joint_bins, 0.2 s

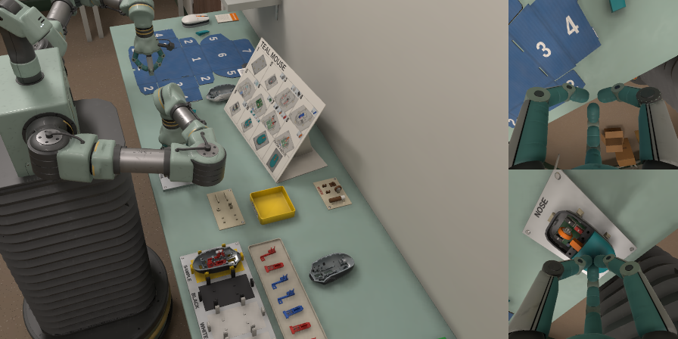R joints 83 21 -89 124 -133 112 55, 365 -42 66, 0 0 -100, -98 -19 0, 4, tips 0 -11 146, 8 5 147, -9 5 147. L joints 113 74 -111 124 -118 106 -80, 372 374 132, 0 0 -100, -8 -100 1, 14, tips 0 15 132, 13 -8 132, -13 -7 133. Torso joints 315. Base. Camera 185 -1222 1175, 25 67 -70, 94 -33 1

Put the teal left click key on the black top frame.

129 128 129 128 129 128 128 21 128 111 126 128 128 117 128 128 117 127 128 128 127 128 128 132 47 128 135 128 133 125 128 122 124 128 128 128 128 128
